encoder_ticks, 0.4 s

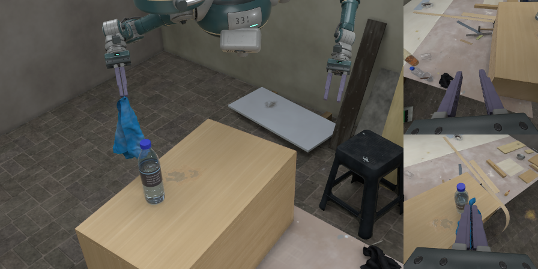R joints -52 37 81 127 -97 70 -11, 237 -465 726, 76 -8 -64, -10 -99 0, 2. L joints 47 88 -86 117 -82 7 -32, 341 242 583, 59 -49 -64, -64 -77 0, 34. Torso joints 1121. Camera 1634 -569 1549, -78 20 -59, 30 95 -8
1454,2469,2968,3497,943,2845,1926,2,2579,3048,1071,3375,1110,2133,1685,34,1121

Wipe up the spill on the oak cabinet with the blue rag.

1454,2469,2968,3497,943,2845,1926,4,2579,3048,1071,3375,1110,2133,1685,34,1121
